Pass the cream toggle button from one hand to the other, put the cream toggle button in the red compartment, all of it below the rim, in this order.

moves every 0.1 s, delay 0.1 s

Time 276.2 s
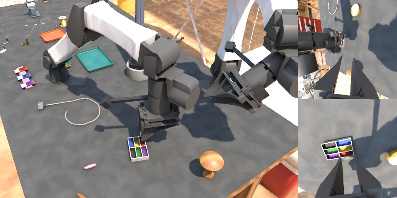C541 R498638369503600500477500597029 L539609378429568485568573507027

R498519500
hold
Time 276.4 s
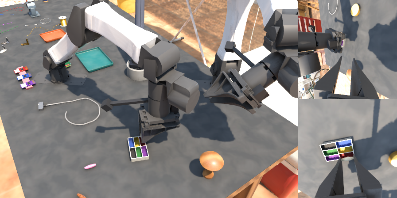C541 R498640369503600500477501597029 L539609378429568485568573507027

hold
R497509500502500501500
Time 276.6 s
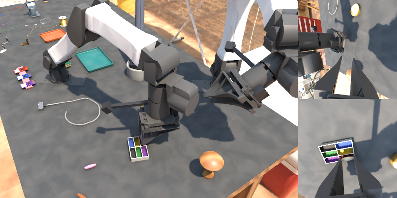C541 R498641369503600500477500597029 L539609378429568485568573507027

hold
R498508500
R498505499502501500500
R499503499501502500500
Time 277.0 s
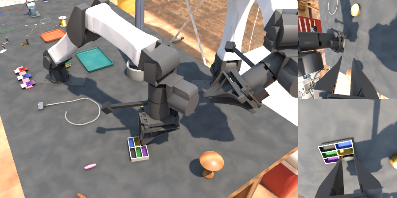C541 R498641369503600501477500597029 L539609378429568485568573507027

R499502499
R500503499501502500500
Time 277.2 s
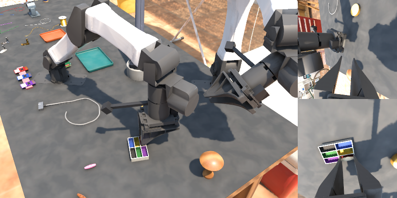C541 R498641369503600501478500597029 L539609378429568485568573507027

hold
hold
R498502497500500501500
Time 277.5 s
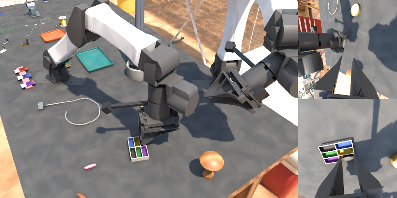C541 R498641369503600501478500598029 L539609378429568485568573507027

R497502495
R497503496500499501500
R498503497
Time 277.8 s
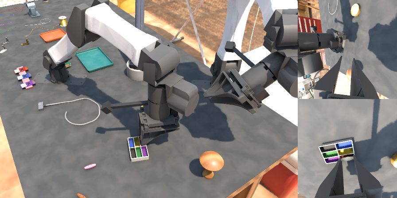C541 R498640368503600500478500597029 L539609378429568485568573507027

hold
hold
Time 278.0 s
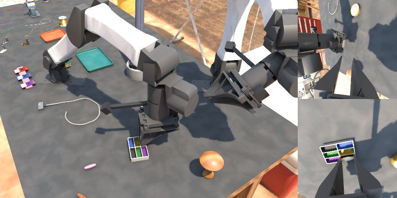C541 R498640368503600500477500597029 L539609378429568485568573507027

R500500500500500500500
hold
hold
hold
R500500500
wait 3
R500500500500500500510
R500500500500500500509
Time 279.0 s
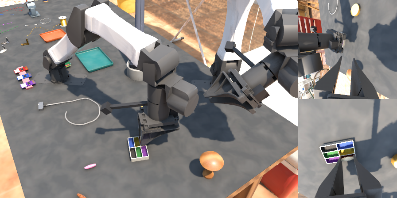C541 R498640368503600500477500597031 L539609378429568485568573507027

hold
hold
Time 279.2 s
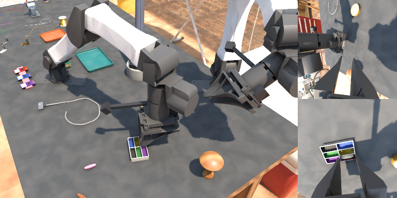C541 R498640368503600500477500597038 L539609378429568485568573507027

R500497499
R500488498498501499500
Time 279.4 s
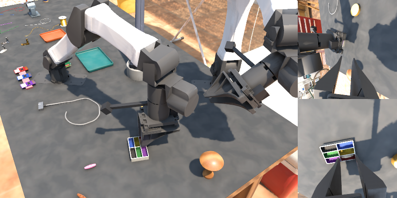C541 R498640368503600500477500597038 L539609378429568485568573507027

R501475497496501497500
R501463497494501495500
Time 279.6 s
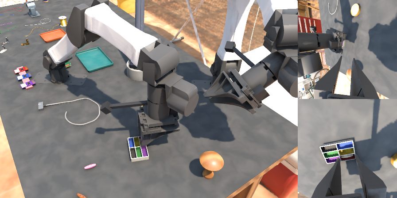C541 R498639368503600500477501597038 L539609378429568485568573507027

R503452500493500493500
R503446500493500493500
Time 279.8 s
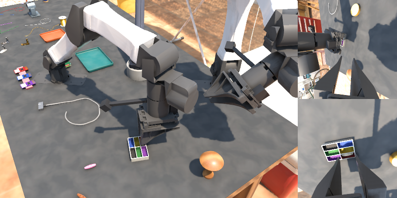C541 R498635368505600498477503597038 L539609378429568485568573507027

R503446500493500493500
R502456500494500494500
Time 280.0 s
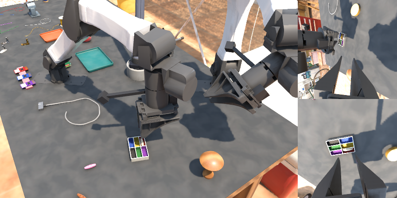C541 R498627368509599495478507597038 L539609378429568485568573507027

R501467501
R501479501497500498500
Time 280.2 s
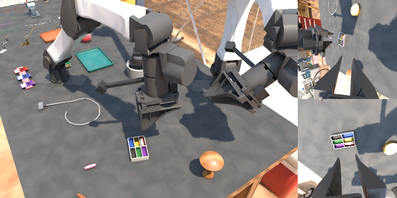C541 R499621368512599492478510597038 L539609378429568485568573507027

hold
hold
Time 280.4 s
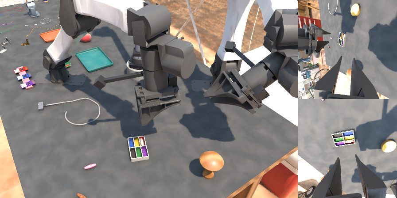C541 R499619368513599492477511597038 L539609378429568485568573507027

R500491500498501499500
hold
